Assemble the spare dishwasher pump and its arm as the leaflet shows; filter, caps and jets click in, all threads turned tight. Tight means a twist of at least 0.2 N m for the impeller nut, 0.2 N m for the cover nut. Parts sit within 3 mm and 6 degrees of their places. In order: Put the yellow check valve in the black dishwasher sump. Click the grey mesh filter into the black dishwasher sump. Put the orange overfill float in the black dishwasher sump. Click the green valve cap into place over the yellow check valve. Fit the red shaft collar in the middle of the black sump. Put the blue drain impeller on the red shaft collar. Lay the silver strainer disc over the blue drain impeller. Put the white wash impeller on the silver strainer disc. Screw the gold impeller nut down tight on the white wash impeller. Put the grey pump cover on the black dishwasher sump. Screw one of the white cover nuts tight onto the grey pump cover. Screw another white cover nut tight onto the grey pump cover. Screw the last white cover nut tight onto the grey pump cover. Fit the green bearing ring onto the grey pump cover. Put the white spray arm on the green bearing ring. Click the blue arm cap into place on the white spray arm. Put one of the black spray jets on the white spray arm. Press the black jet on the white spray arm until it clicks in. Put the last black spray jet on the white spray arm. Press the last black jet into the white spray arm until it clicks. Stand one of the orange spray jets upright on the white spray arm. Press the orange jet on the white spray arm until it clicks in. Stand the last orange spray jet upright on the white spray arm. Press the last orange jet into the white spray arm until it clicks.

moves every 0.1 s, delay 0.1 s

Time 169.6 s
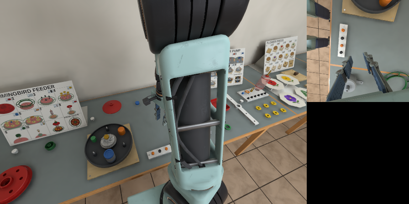C545 R517632353500600500429500570037e510501289

R545503511500474500500
R546502512500474500500e510505517
R546503512500473500500
R545503512501474499500
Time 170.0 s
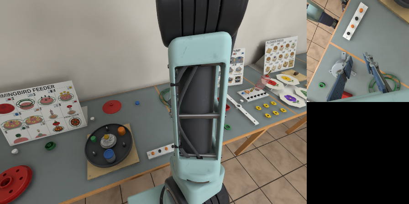C545 R537633357499600500407499538037e515503296

R546503511501474499500
R545503511500474500500
R545504512500474500500
R543507511501475500500
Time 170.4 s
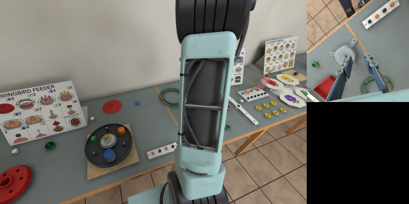C545 R557634362499600500400499498037e523506304

R538511509501477500500
R527515506501484499500
R514515504500492499500
R505509502
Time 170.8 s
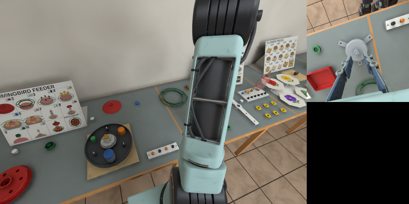C545 R571640365500600500405500470037e532511312

hold
hold
hold
R499507499501500500500
